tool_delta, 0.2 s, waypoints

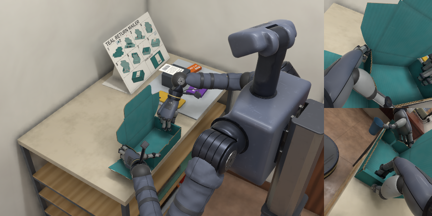R 40 1117 1219, 2 100 5, -54 5 -84, 7, tips 15 36 124, 23 58 125, 6 58 124, -10 41 61, -22 39 56. L -80 1109 1063, 42 50 76, 89 -7 -45, 96, tips 24 35 108, 21 -127 109, 4 -126 112, -12 -123 111, -28 -118 92. Base. Camera 1980, 0 64 77, 100 0 0

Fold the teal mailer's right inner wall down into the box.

R500500496501501500493t504533484i497483493m499485492r500500500l501500500 L493499505502499502500t491490506i500503502m500503501r500501501l499499498 B500500500
